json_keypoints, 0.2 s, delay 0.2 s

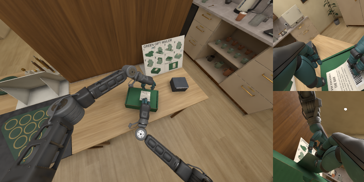R 500 -62 894, 88 -18 -43, 42 -11 90, 0, tips 15 43 123, 23 52 125, 8 53 124, -10 43 56. L 586 -89 921, 1 -14 -99, -4 99 -14, 35, tips 15 -21 125, 24 -72 125, 6 -72 125, -10 -40 66. Base. Head 0 60. Camera 227 0 1504, 50 0 -87, 0 -100 0
{"right": {"points": [393.6, -40.1, 945.6, 495.6, -60.4, 884.8, 503.9, -62.6, 902.8], "thumb": [15.5, 43.4, 122.5], "index": [23.2, 52.1, 125.1], "middle": [8.0, 53.1, 124.0], "ring": [-10.1, 43.3, 55.9]}, "left": {"points": [584.9, -71.6, 1039.8, 584.4, -61.6, 917.1, 586.8, -116.2, 925.1], "thumb": [14.9, -21.5, 124.5], "index": [23.6, -71.8, 125.4], "middle": [6.3, -71.7, 125.3], "ring": [-10.2, -40.4, 65.9]}, "base": [0.0, 0.0, 0.000], "head": [0.000, 1.047]}

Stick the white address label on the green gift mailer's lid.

{"right": {"points": [389.7, -39.1, 932.5, 491.6, -59.3, 871.6, 500.0, -61.5, 889.7], "thumb": [17.8, 67.9, 110.0], "index": [18.8, 32.9, 115.1], "middle": [5.5, 41.9, 117.8], "ring": [-10.1, 42.9, 55.9]}, "left": {"points": [580.2, -105.4, 1015.5, 580.2, -95.1, 892.8, 582.2, -149.9, 900.7], "thumb": [15.2, -21.6, 124.9], "index": [23.6, -72.0, 125.4], "middle": [6.3, -71.7, 125.2], "ring": [-9.5, -39.9, 65.9]}, "base": [-0.1, 0.0, 0.000], "head": [-0.002, 1.047]}
